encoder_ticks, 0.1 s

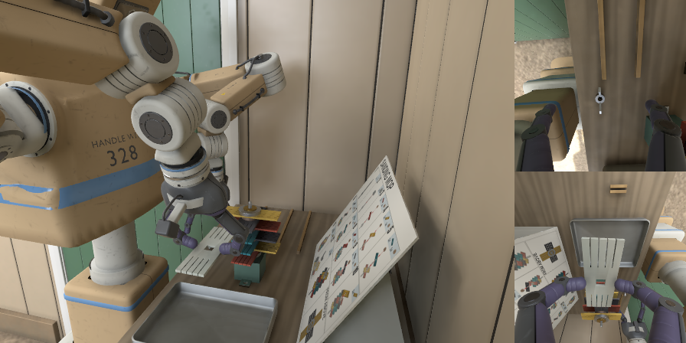R joints 130 45 -118 126 -53 23 -1, 332 -193 192, 2 34 -94, -100 6 0, 37, tips 0 -27 130, 0 27 130. L joints 106 2 -114 135 -64 -5 37, 210 119 49, -1 0 -100, 100 -3 -1, 126, tips 0 76 145, 0 -76 146. Torso joints 511. Base. Camera 522 -631 465, -24 93 -29, 97 25 0
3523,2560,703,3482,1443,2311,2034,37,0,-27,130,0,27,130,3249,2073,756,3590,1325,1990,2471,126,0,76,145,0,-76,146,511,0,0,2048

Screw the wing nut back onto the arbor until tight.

3523,2560,703,3482,1443,2311,2034,22,0,-23,128,0,21,128,3245,2073,752,3589,1325,1981,2469,126,0,76,146,0,-75,146,511,0,0,2048
